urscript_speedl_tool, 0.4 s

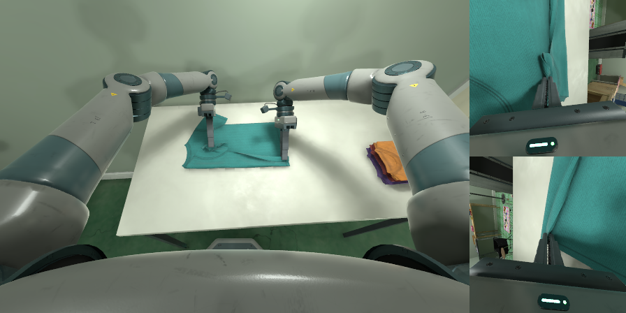R 205 614 388, 5 71 -70, -5 70 71, 4. L -103 612 452, 4 71 -70, 4 -70 -71, 4. Base. Head 0 57. Camera 637, 0 84 54, 100 0 0

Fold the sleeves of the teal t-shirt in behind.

speedl(in_tool([-0.001, 0.001, 0.000, 0.00, 0.00, 0.00]), a=5) # right
rq_move(255) # right
speedl(in_tool([-0.001, 0.066, -0.008, 0.15, 0.00, 0.01]), a=5) # left
rq_move(255) # left
set_base([0.000, 0.000, 0.000])
set_head([0.00, 0.00])
